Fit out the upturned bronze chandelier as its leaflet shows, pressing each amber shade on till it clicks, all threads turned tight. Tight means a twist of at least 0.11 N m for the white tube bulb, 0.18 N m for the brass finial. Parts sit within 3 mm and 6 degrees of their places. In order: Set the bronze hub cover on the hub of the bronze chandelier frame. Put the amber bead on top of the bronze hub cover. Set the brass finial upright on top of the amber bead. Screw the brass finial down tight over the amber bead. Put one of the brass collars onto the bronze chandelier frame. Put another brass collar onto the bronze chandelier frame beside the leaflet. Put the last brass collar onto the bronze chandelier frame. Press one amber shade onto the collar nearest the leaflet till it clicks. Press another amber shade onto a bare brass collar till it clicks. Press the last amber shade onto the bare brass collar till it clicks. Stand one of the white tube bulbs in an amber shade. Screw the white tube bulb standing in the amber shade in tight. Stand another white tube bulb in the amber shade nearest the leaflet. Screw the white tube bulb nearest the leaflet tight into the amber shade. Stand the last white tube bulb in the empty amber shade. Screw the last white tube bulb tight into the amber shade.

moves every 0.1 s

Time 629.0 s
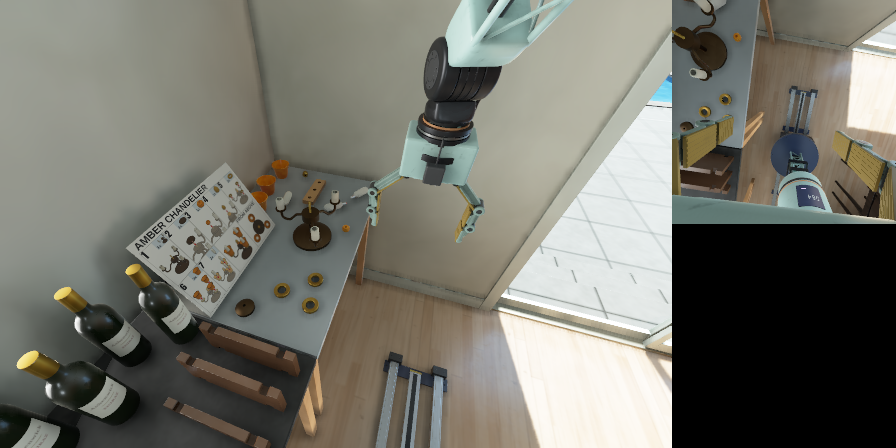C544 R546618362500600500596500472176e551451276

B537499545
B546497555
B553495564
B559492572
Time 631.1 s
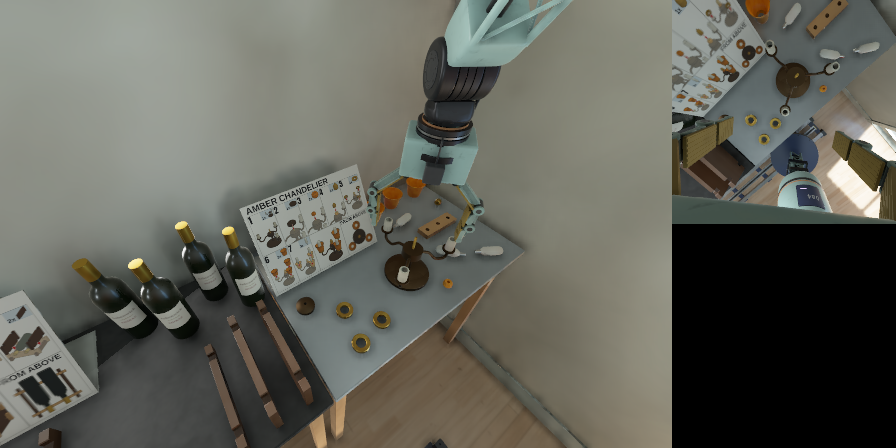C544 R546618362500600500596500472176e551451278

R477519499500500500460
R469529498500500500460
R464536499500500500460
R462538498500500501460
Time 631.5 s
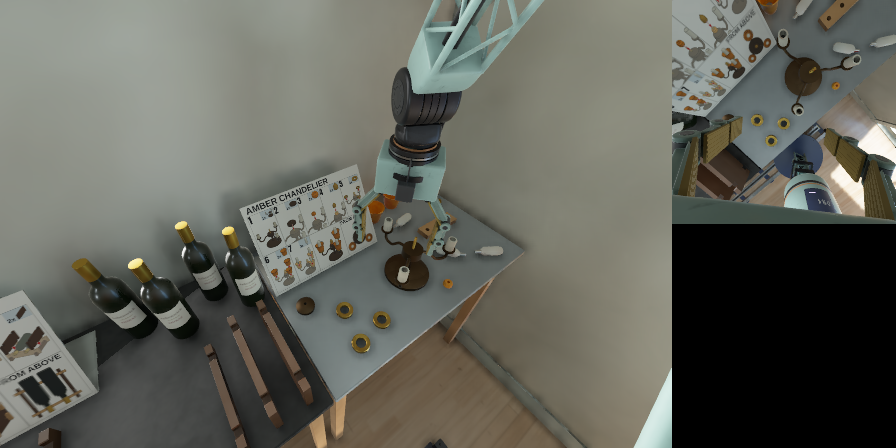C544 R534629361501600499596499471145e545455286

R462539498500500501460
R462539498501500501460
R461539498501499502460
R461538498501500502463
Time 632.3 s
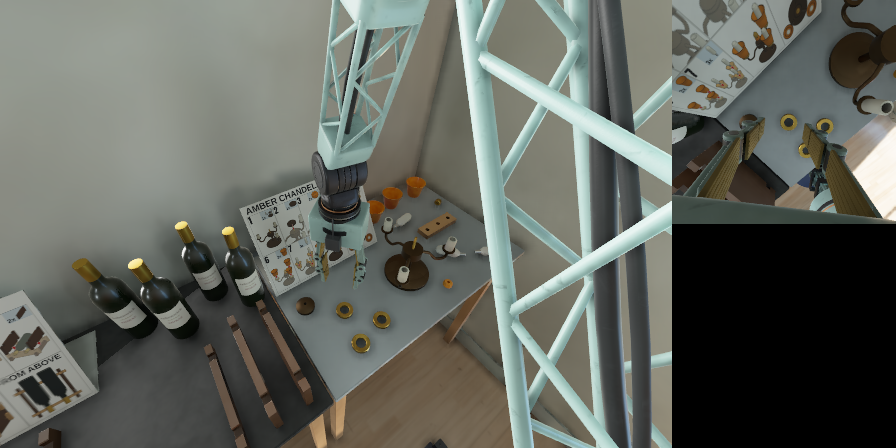C544 R501662360502600500596498471076e519472311

R459536498
R459536498
R462533498
R466529498
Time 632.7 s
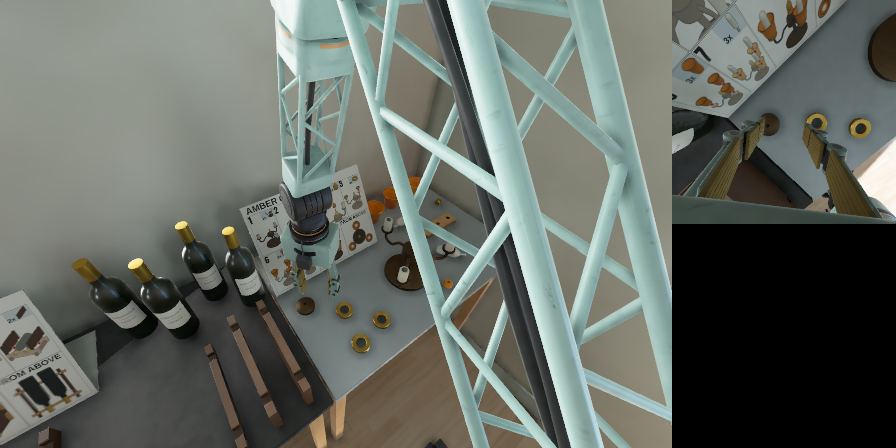C544 R485677359502600500596498471076e504483319

R475520497
R484511498
R493504499
hold
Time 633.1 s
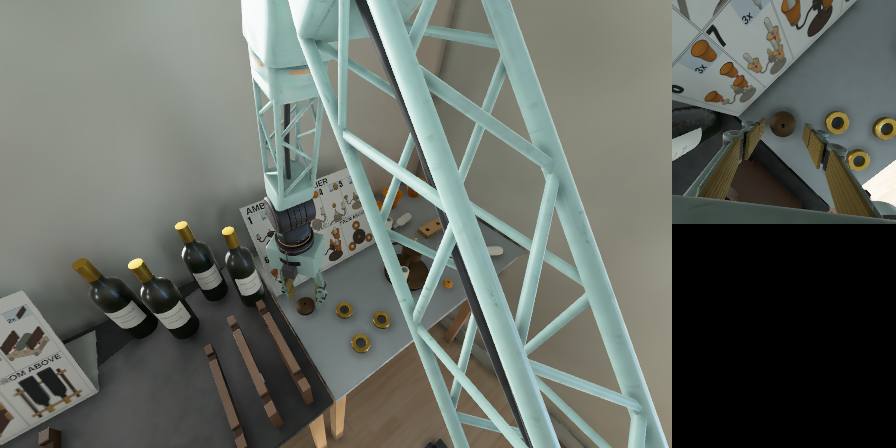C544 R477683358501600500596499471076e497488322

hold
R500499500
hold
hold
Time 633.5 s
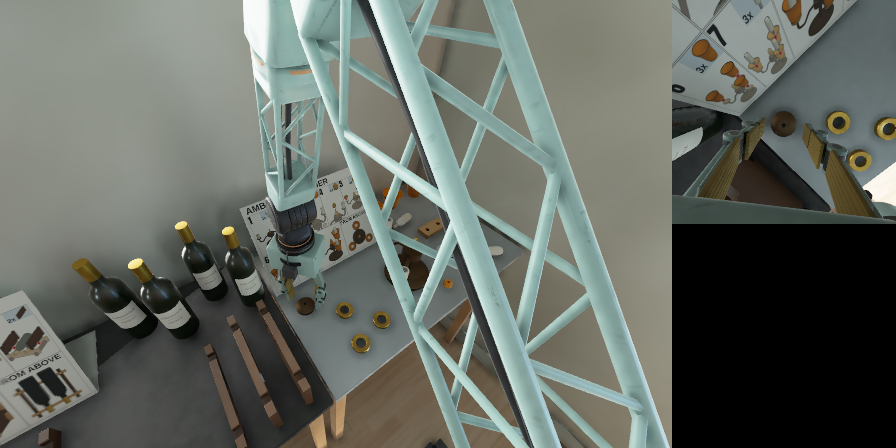C544 R477683358500600500596500471076e497488322

R500506500
R500512500
R500517500
R500516500
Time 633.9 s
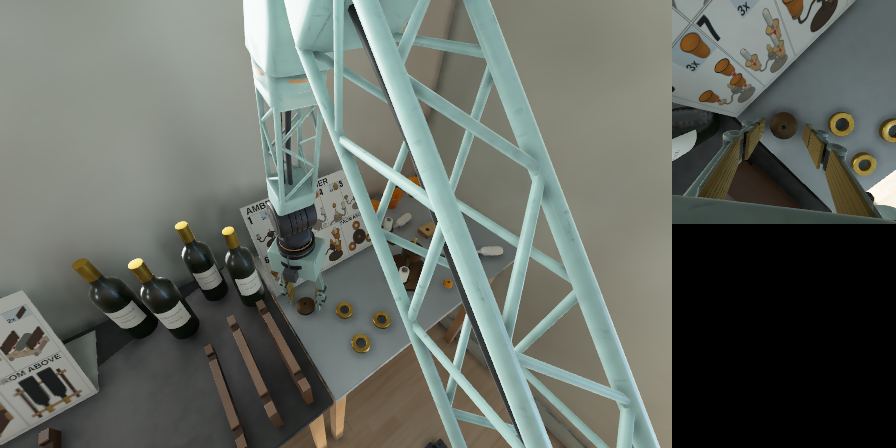C544 R477687358500600500596500471076e496491325

R500513500
R500510500
hold
R500501500
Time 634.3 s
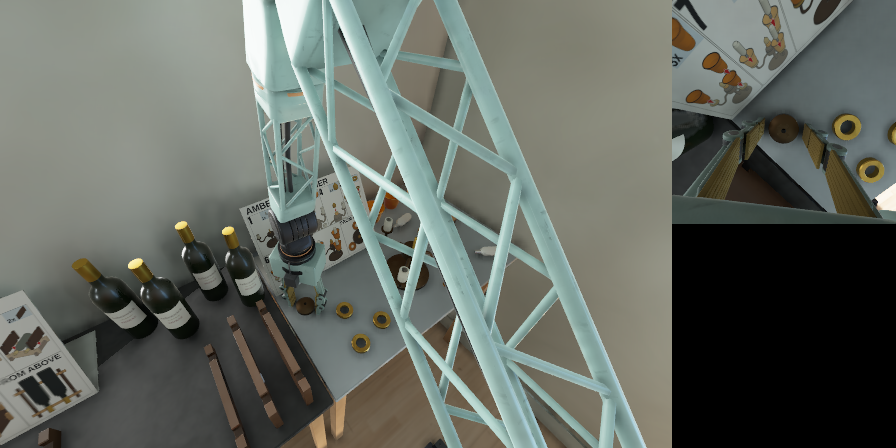C544 R477692358500600500596500471076e494494327

hold
R500500500500499500478
hold
R500500500500500500500
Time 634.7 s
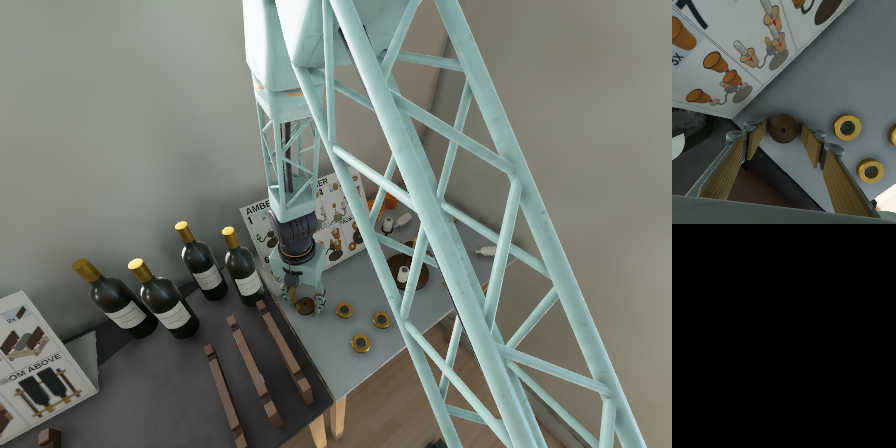C544 R477691358500600500596500472063e494494327

hold
hold
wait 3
R500494500
R501487501
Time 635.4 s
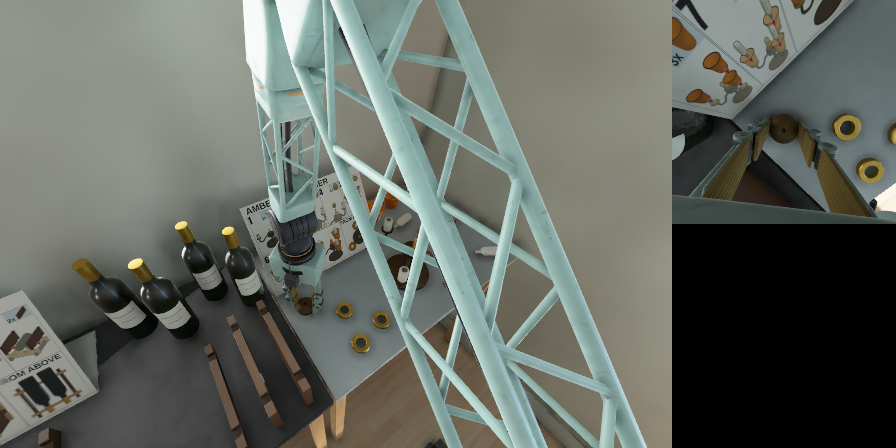C544 R477691358500600500596500472055e495494327

R506483504
R514482508
R526476513
R536468516499500500500
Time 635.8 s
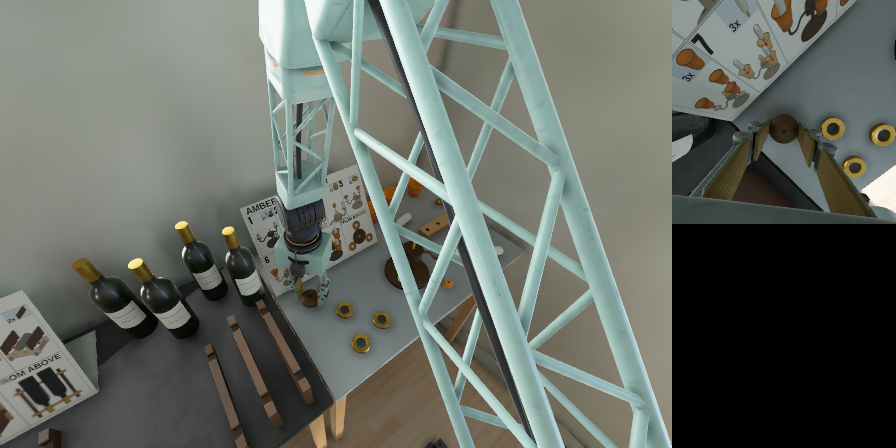C544 R483682361500600500596500472055e502487324

R541466517
R542467517
R544467516
R545468516
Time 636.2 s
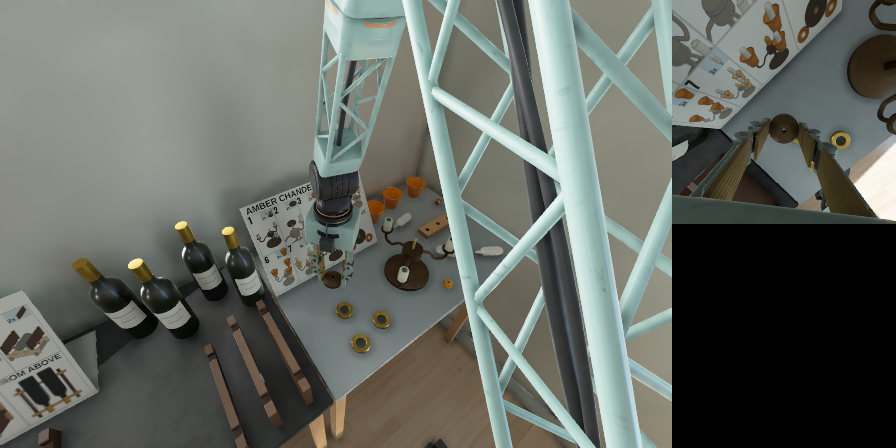C544 R500668368499600499596501472055e519478319

R546470517
R546471518
R547474518
R549476518
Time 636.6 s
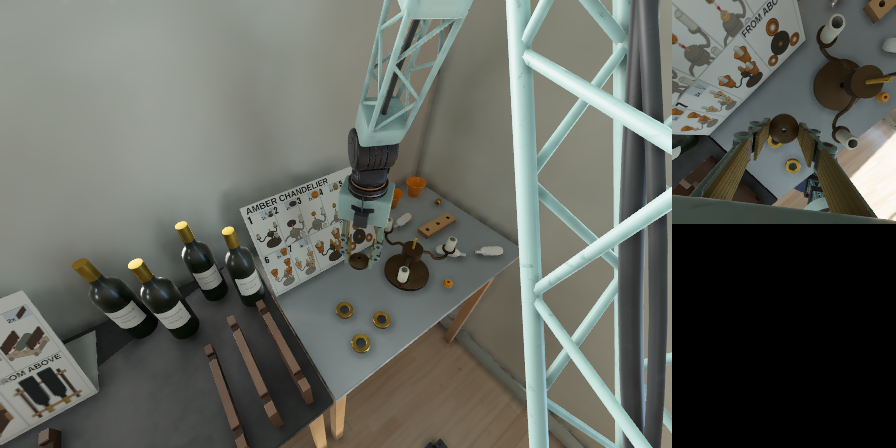C544 R520656375498600499596501472055e534471314

R550479518
R551480519
R551483520
R551486520
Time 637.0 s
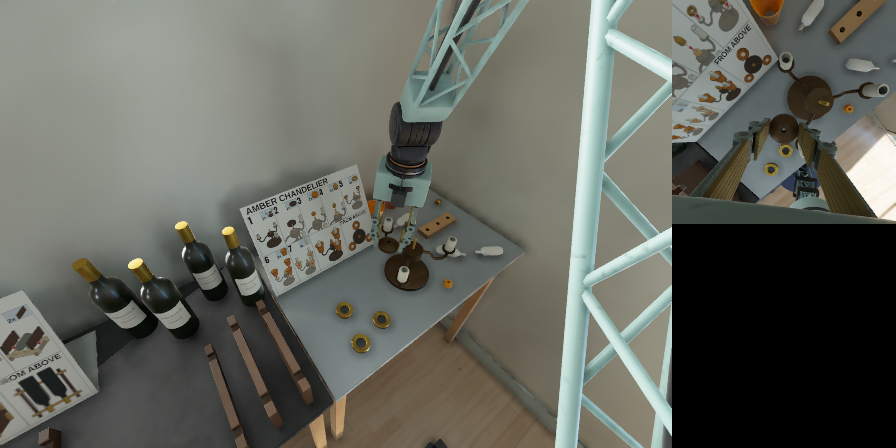C544 R541647383498600499596501472055e547468312

R549490519
R544494517
R531501512
R518505507
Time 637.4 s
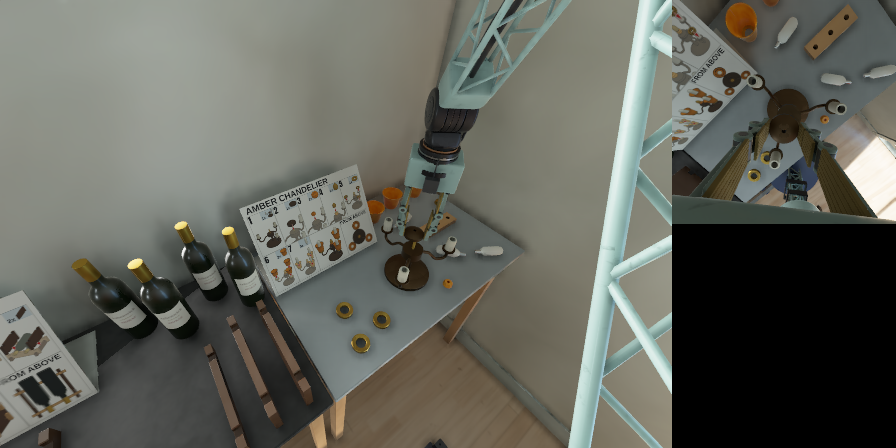C544 R558644390498600499596501472055e557470314

R508505503501500498500
hold
hold
hold
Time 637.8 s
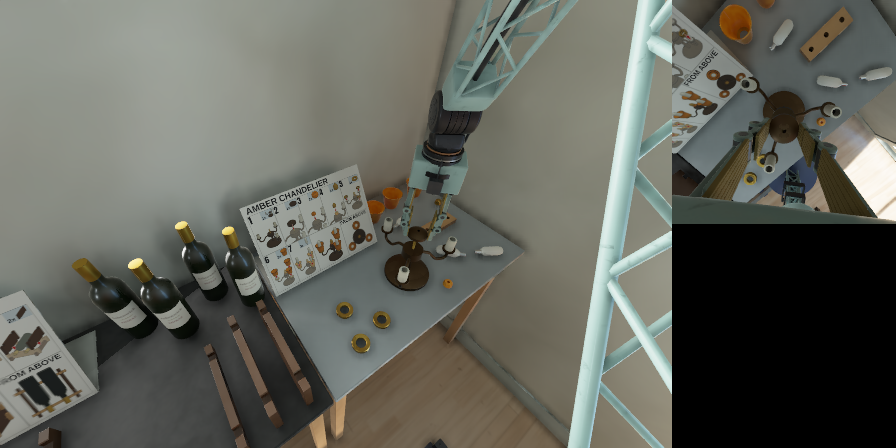C544 R561645390500600500596500472055e558470315

hold
R499504500
R499508500
R500509500
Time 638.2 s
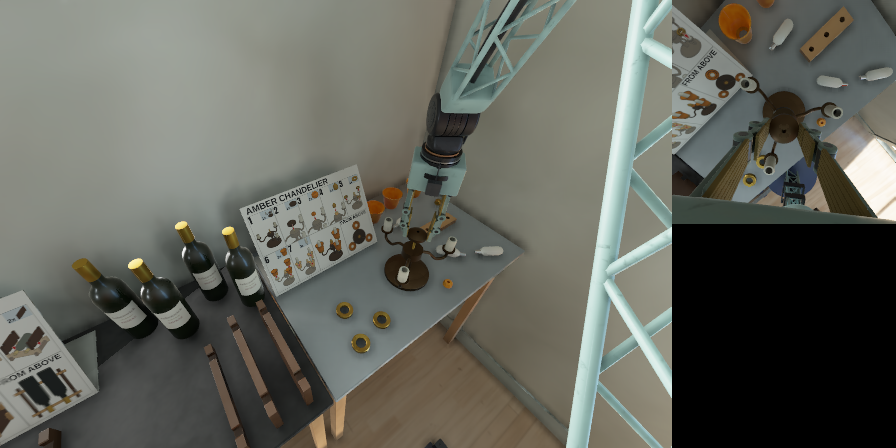C544 R560647390500600500596500472055e558471316

R500509500
R500513500
R500520500
R500523500
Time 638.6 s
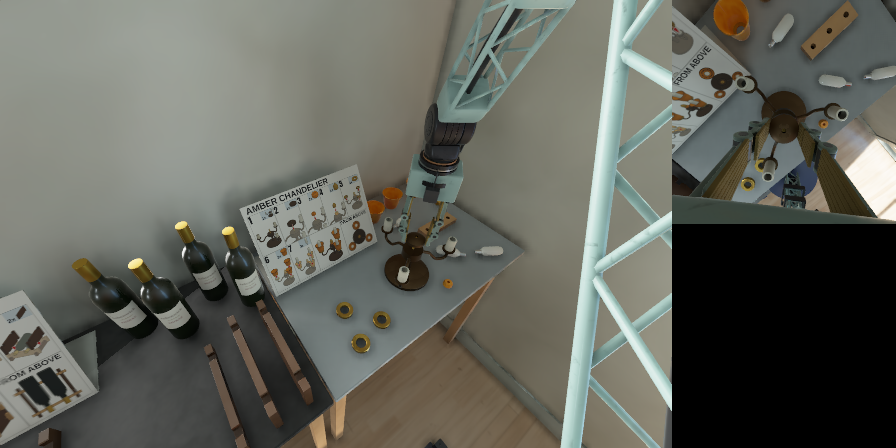C544 R560653390500600499596500472055e558474320

R500521500
R500516500
R500510500
R500504500
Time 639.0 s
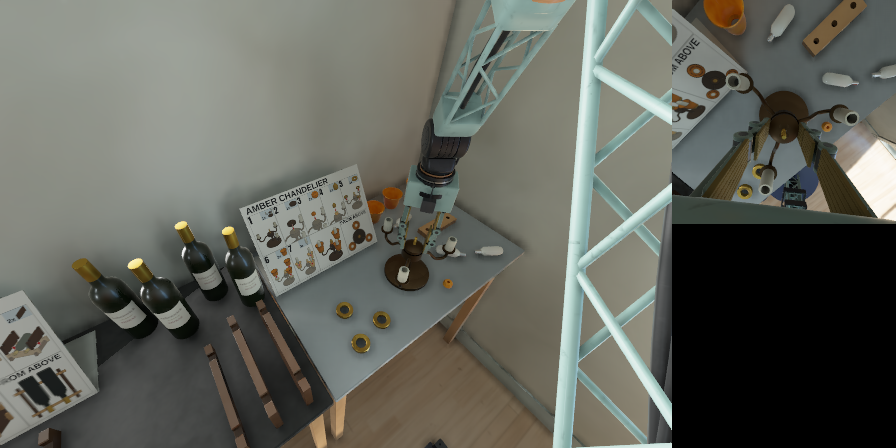C544 R560660390500600500596500472055e558478325

hold
hold
R500500500500500500514
hold
hold
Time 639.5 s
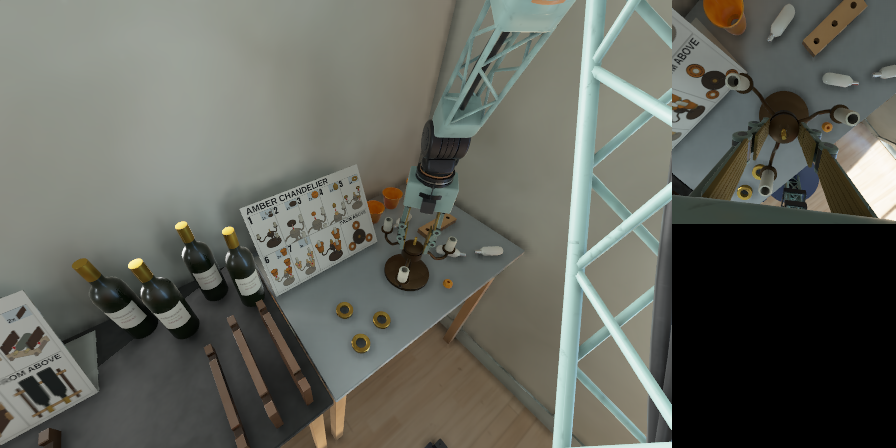C544 R560660390500600500596500472063e558478325

hold
hold
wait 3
R500492500
R500483500
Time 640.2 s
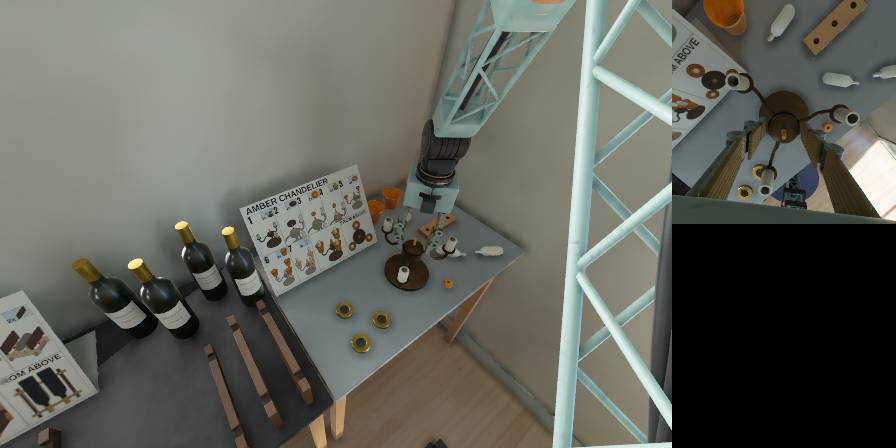C544 R560659390500600500596500472070e558477324

R500472500
R501467500
R508469497
R517477493500500500478
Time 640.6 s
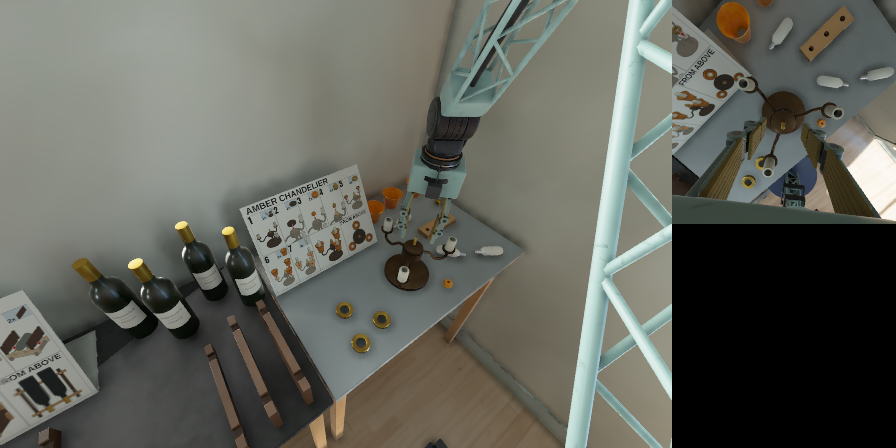C544 R562647390500600500596500472070e558470316

R529488489
R538497484
R541513483
R538528484
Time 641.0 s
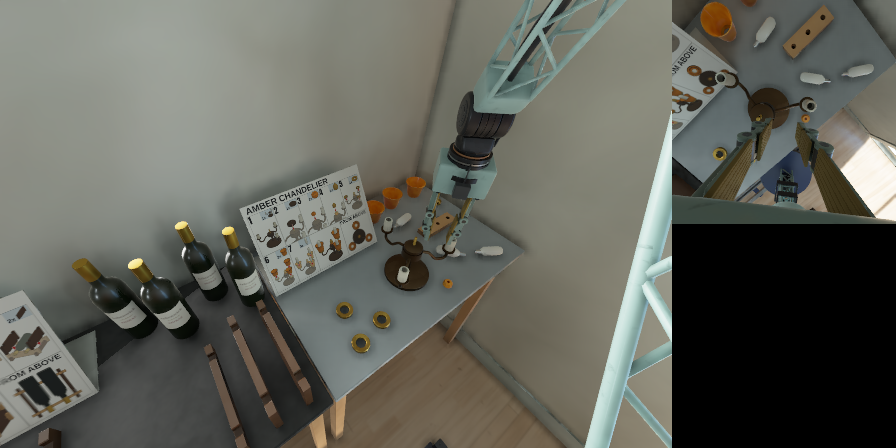C544 R576645384499600501596501472048e566468311

R533539487
R528545488
R522548491
R517550492
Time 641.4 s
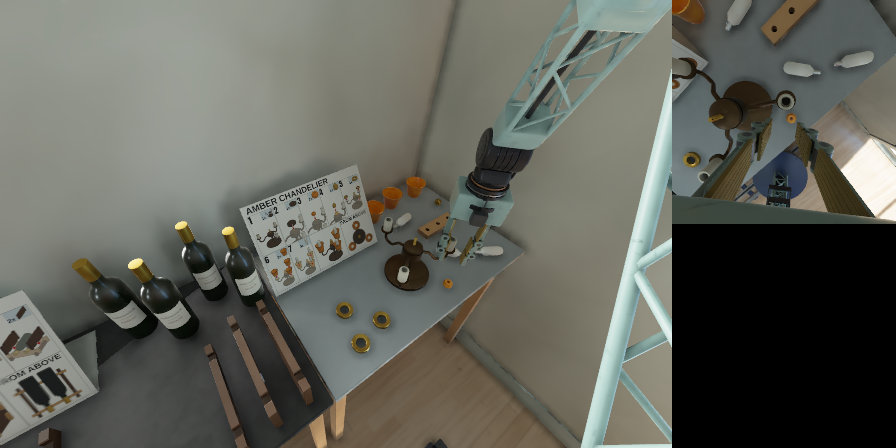C544 R588663379499600500596501472048e576476321

R512548494
R507543497
R503531498
R501519499
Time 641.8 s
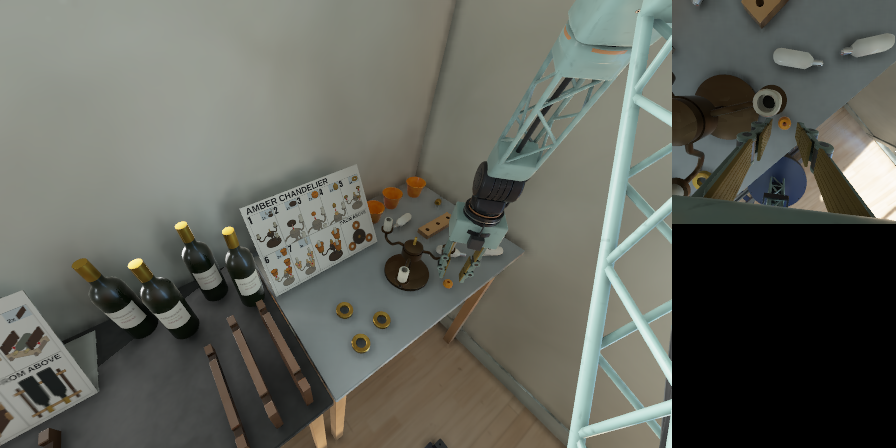C544 R592681377499600500596501472048e581488333

R500508499
R500503500
hold
hold
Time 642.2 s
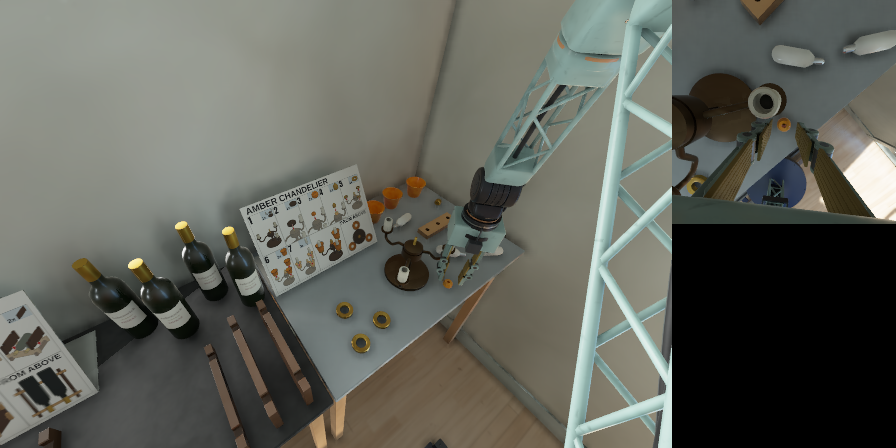C544 R592683377500600500596500472048e581489335

R500506500
R500512500
R500517500
R500516500
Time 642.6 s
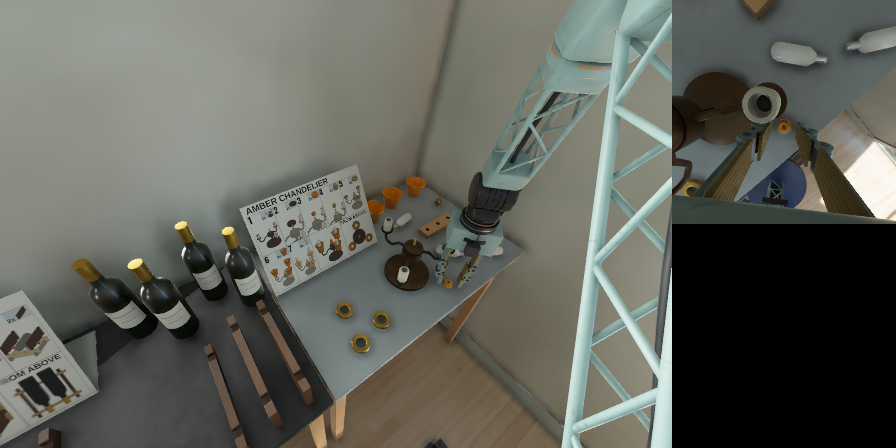C544 R592687377500600500596500472048e582492337

R500513500
R500509500
R500504500
hold
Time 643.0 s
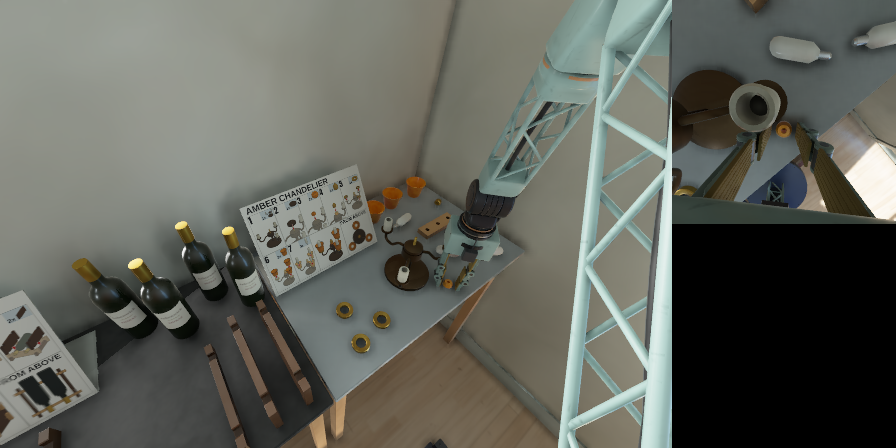C544 R592691377500600500596500472048e583495340

hold
R500500500500500500478
R500500500
hold
hold
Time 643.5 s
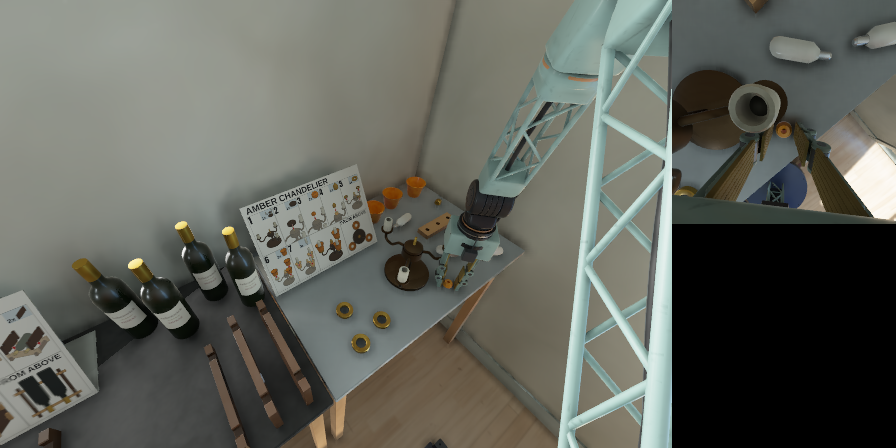C544 R592691377500600500596500472035e583495340

hold
hold
hold
R500500500500500500495
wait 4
R500493500
R500483500
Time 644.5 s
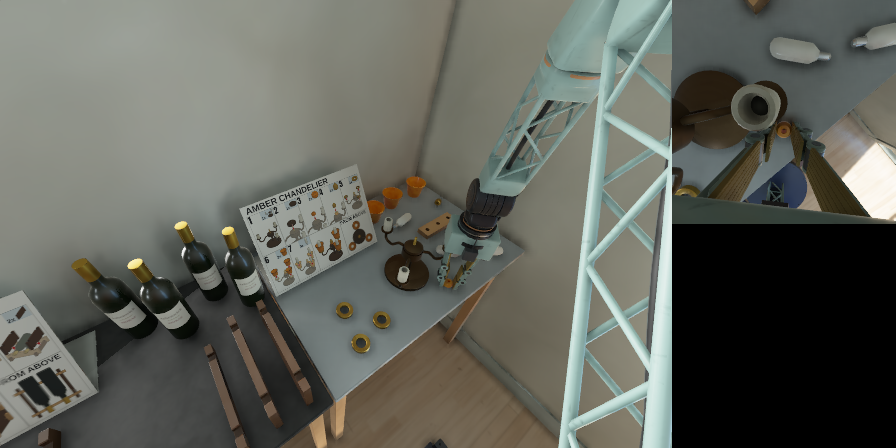C544 R592690377500600500596500472029e583494340

R498469501
R496458502
R492452503
R487452505
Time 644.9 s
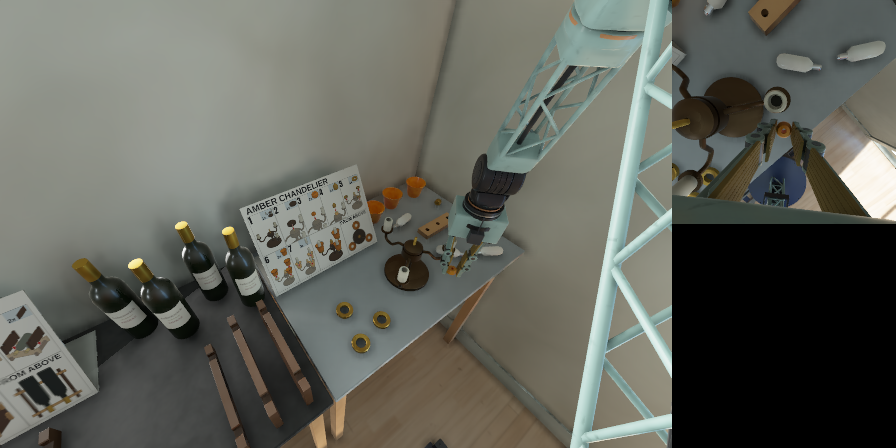C544 R589672378500600501596500472029e579483329

R481455507
R477456509
R473458511
R470461513
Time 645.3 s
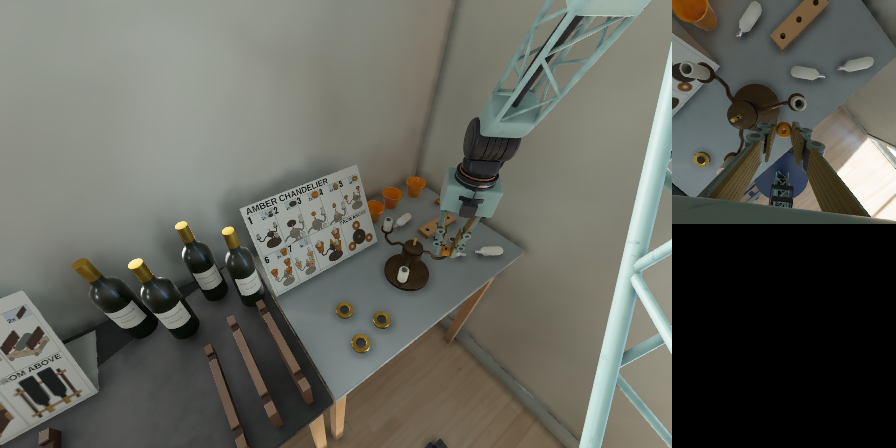C544 R579653382501600501596499472029e570472317

R467467514
R466473515
R467486514
R470497513
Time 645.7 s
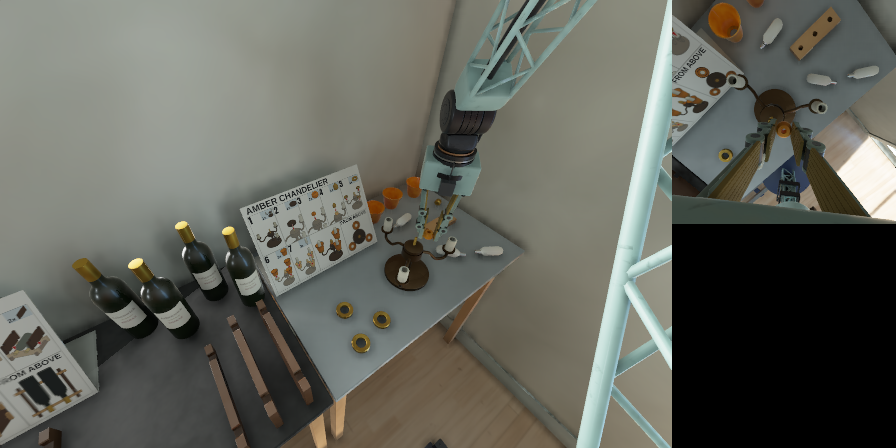C544 R566644388501600500596499472029e561469312

R478504510
R486504507
R493503503
hold
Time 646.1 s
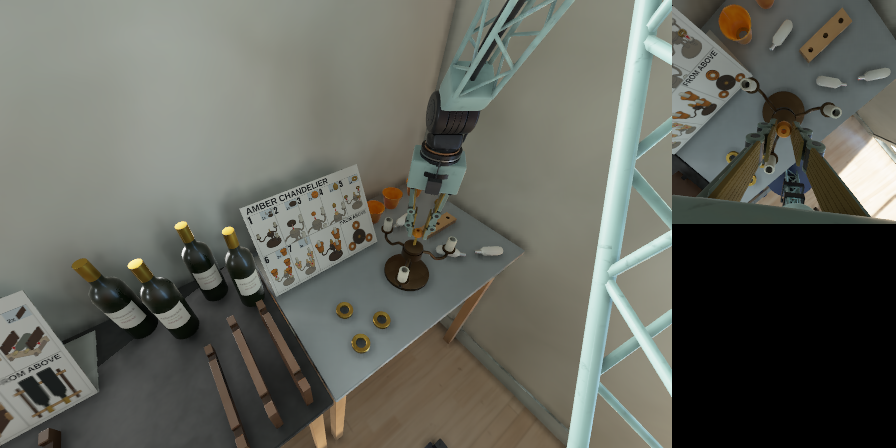C544 R560645390500600500596500472029e557470315

hold
hold
hold
R500503500
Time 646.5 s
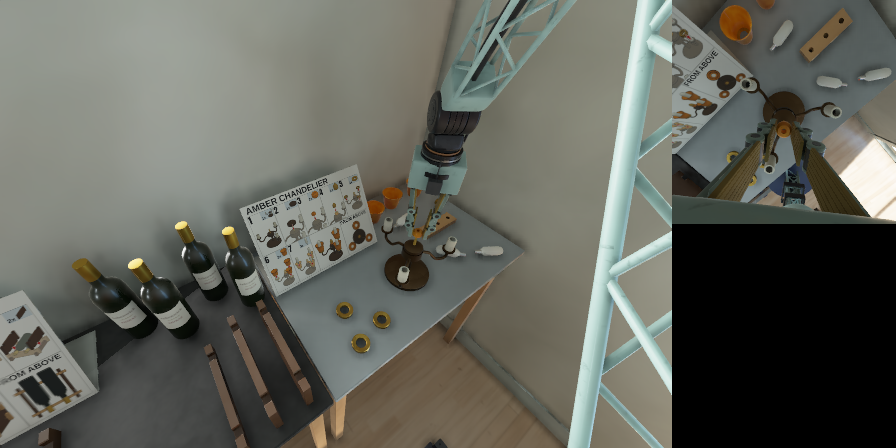C544 R560645390500600500596500472029e558470315

R500506501
R500508501
R500507500
R500509500
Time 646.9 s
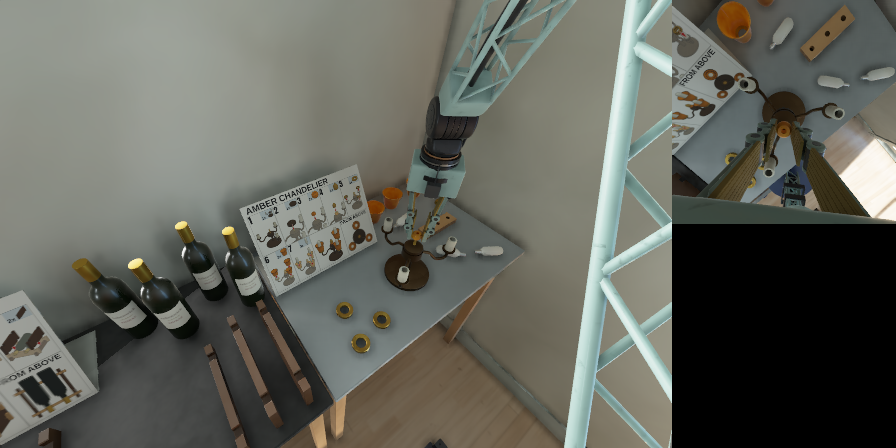C544 R560648390500600500596500472029e558471317

R500511500
R500514500
R500514500
R500512500
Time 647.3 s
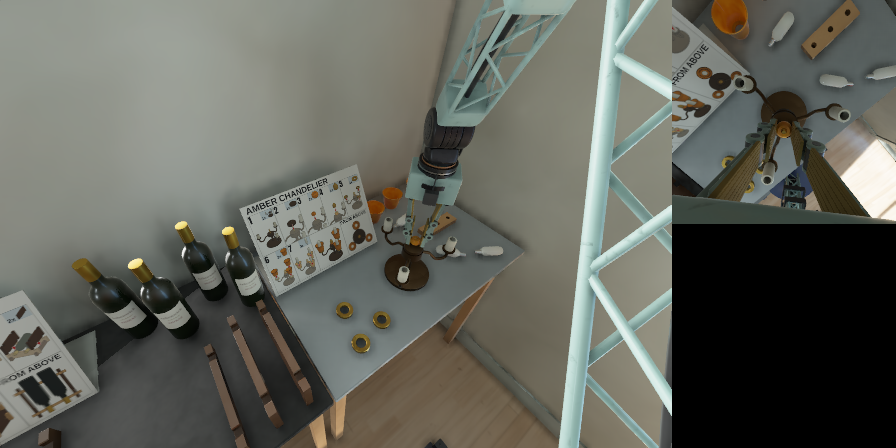C544 R560654390500600500596500472029e558474321

R500507500
R500503500
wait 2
R500501500500500500513
hold
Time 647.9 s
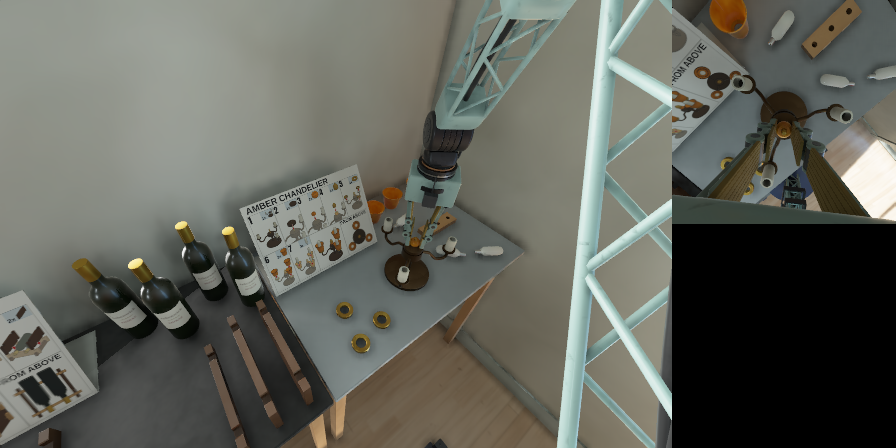C544 R560655391500600500596500472029e558475322

hold
hold
hold
hold
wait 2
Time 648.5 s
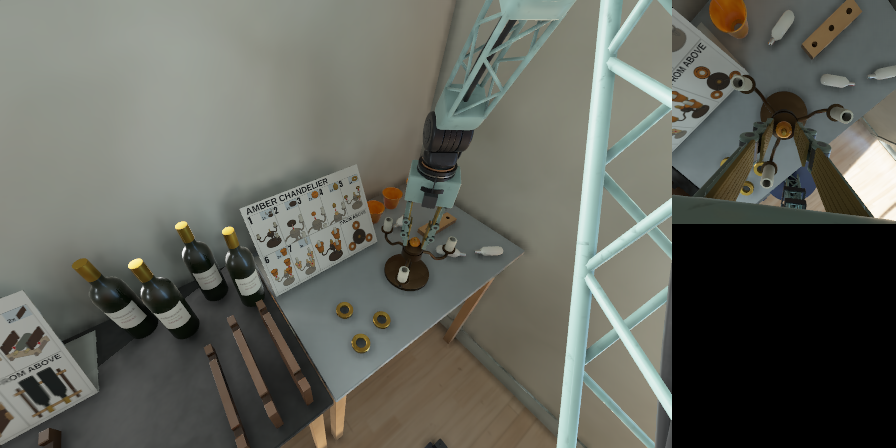C544 R560656390500600500596500472042e558475322

R500491500
R500483500
R500478499
R500480501500498500503
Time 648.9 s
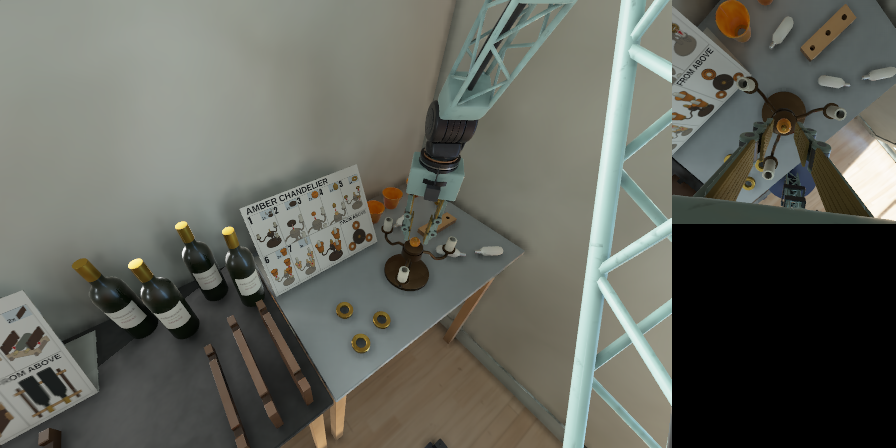C544 R560649390500600500596500472042e558472318

R502482505499491500500
R505484510498483500500
R510490519497475500500
R515496527497470500500
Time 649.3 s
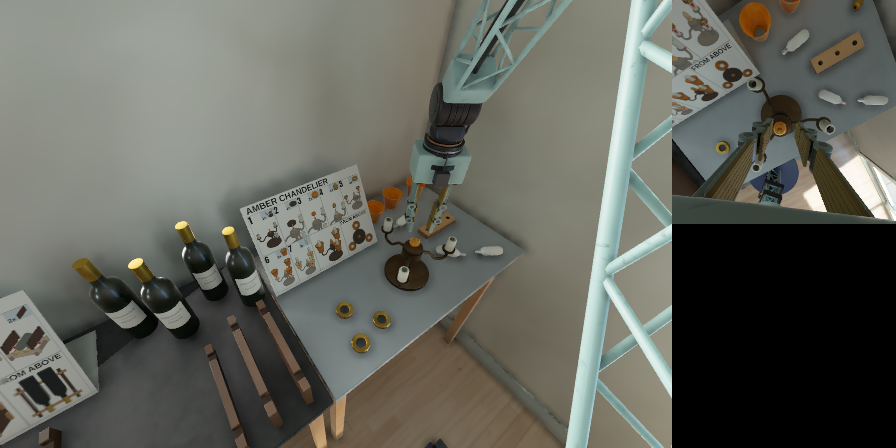C544 R563643396500600498600500500045e559471317

R519505534497468500500
R522511536497468499500
R523515539498468499500
R523517541498469498500
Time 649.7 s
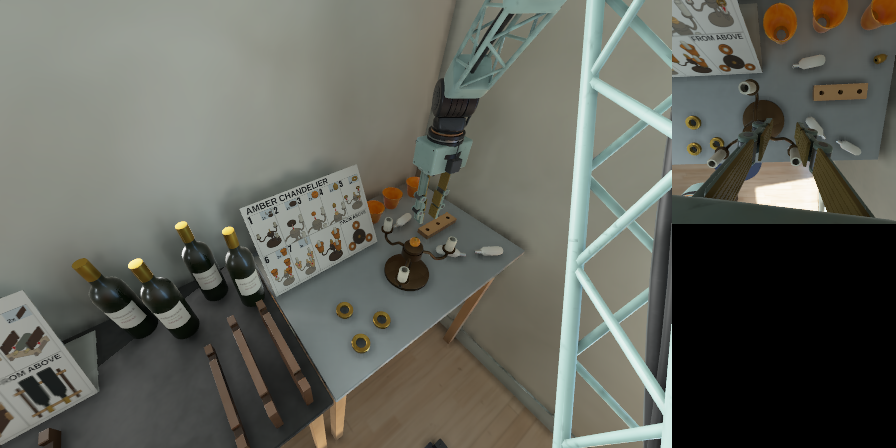C544 R572647412502600493589501546045e563481329

R524519542499469498500
R524520544500468497500
R525520544500468497500
R525520544501468497500
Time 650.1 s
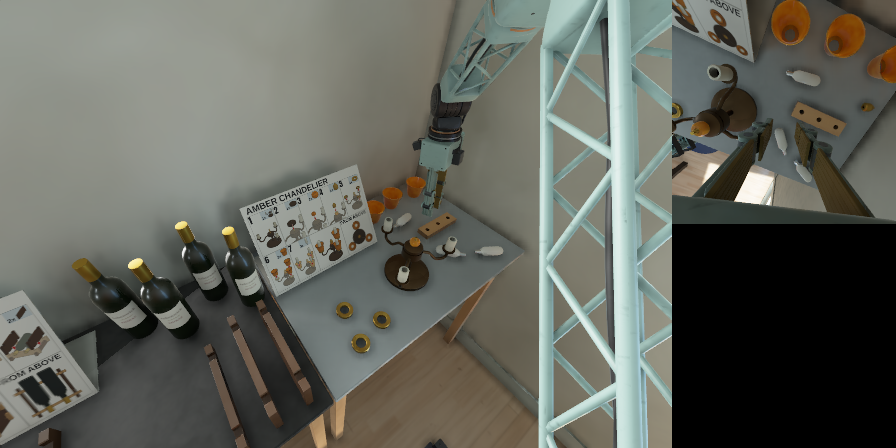C544 R582655430508599492559502581045e566495343

R525521544501468497500
R525520543502468497500
R525521544503468497500
R526520544503468497500
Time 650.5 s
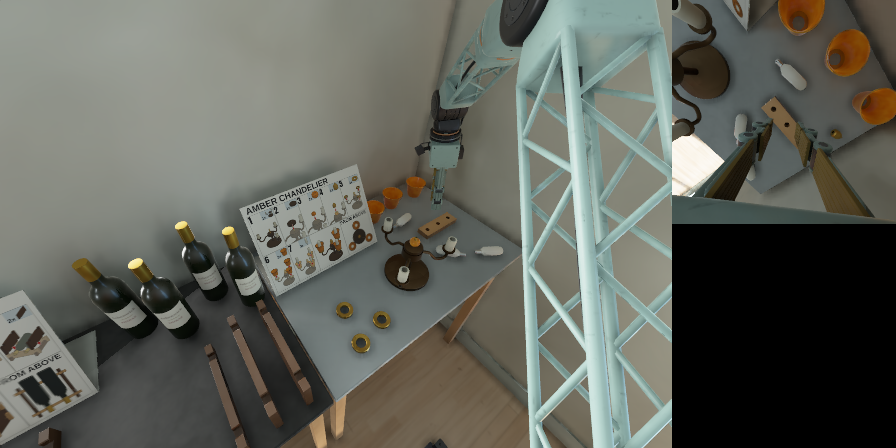C544 R593663448513599496515502599045e570510355

R525520545503468497500
R525521545503468497500
R524521544504468497500
R523520542504468497500
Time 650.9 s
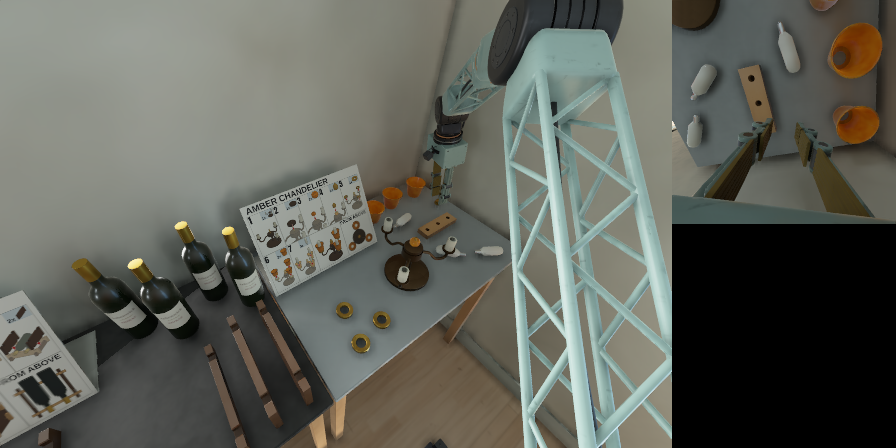C544 R603672466515599503469502595045e575524363

R522520538504468497500
R520520534504468498500
R515519528505470498500
R511516521505473498500
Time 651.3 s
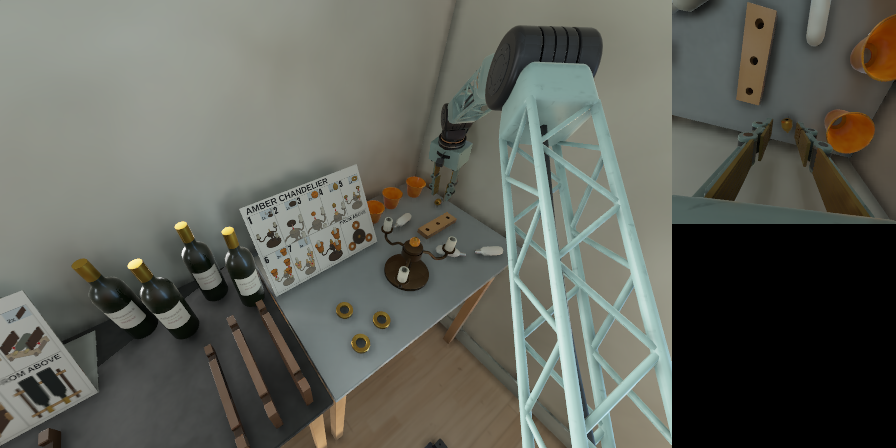C544 R610679479514598512431501572045e580536369

R506511512504480499500
R503507505503488499500
R501503501502494499500
hold
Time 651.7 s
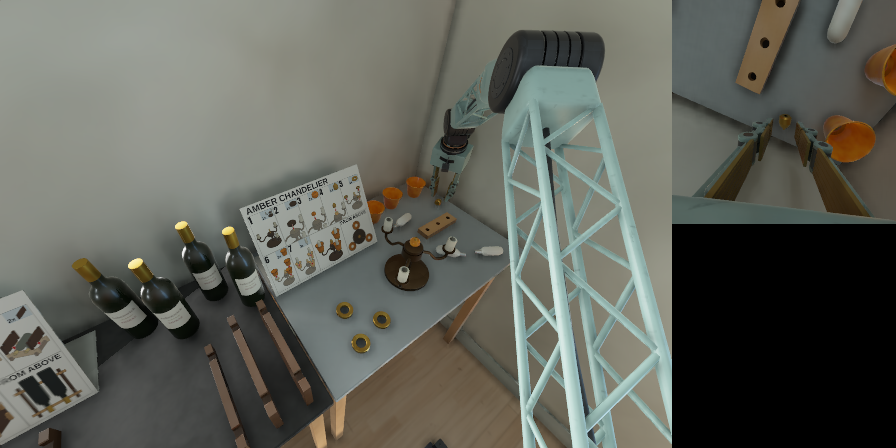C544 R611682481513598516420501560045e582537369

R500500500501500500500
R500500500
hold
R500501501
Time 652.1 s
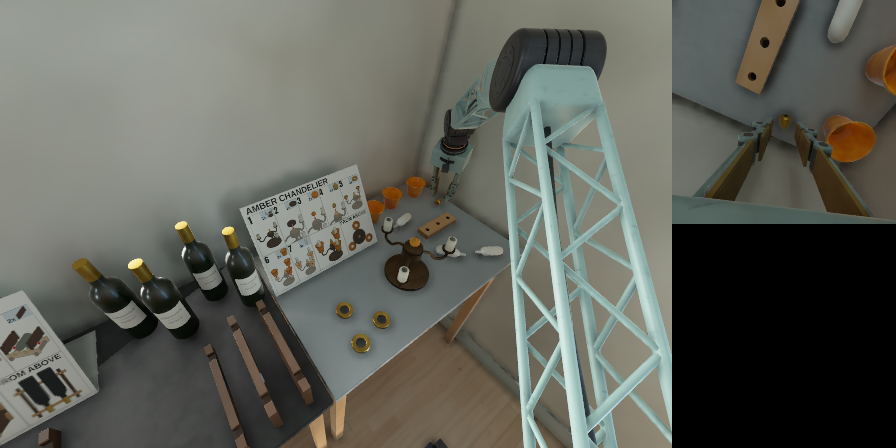C544 R611682481513598517420500560045e582537369

R500506501
R499512500
R499517500
R499517500
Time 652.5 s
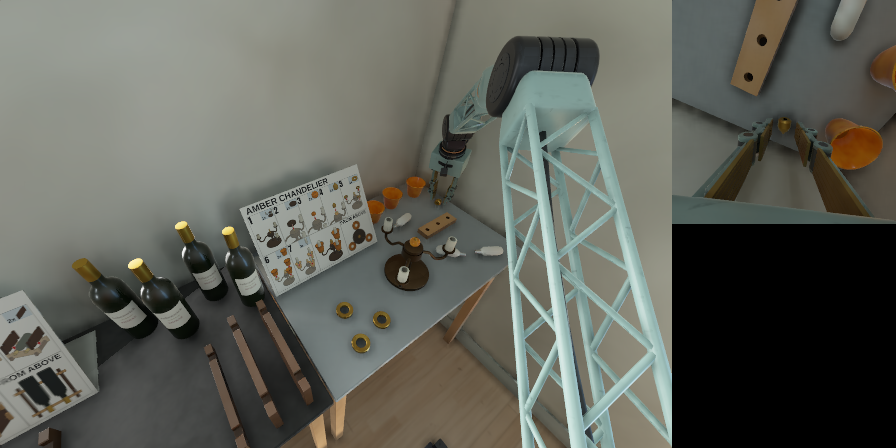C544 R611687481512598517420500560045e582540370

R500515500
R500510500
hold
hold
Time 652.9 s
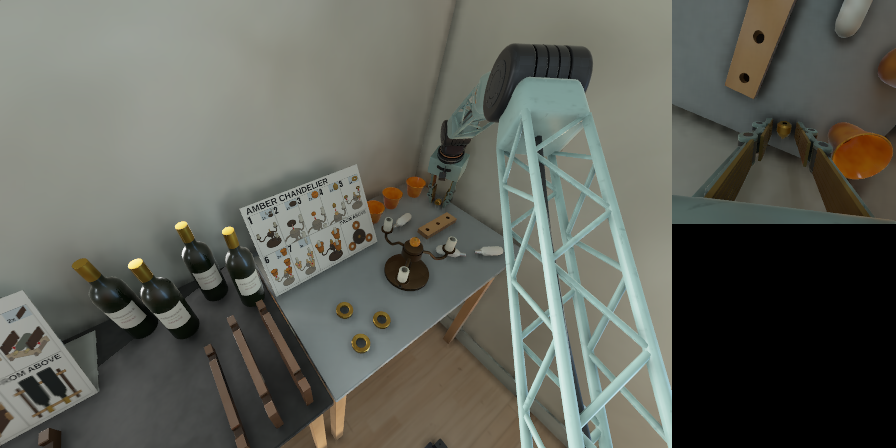C544 R611691481513598517420500560045e582542371

R500500500500500500477
hold
hold
hold
